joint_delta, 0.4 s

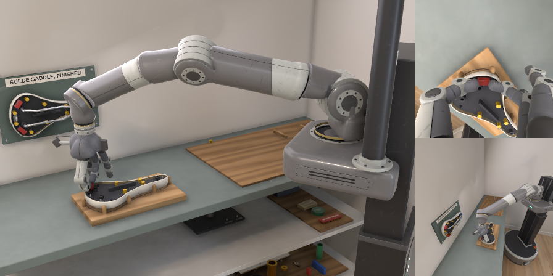R joints -32 71 -37 56 18 75 50, 757 196 63, 0 0 -100, 31 -95 0, 18, tips 0 -22 158, 30 95 176, 0 19 160, -30 95 176. Torso joints 862. Base. Camera -241 1350 803, 42 -83 -37, -89 -46 -1

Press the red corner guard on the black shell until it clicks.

R502506501496502498502485t500527482i500502499m500460470r500502499 B500500500
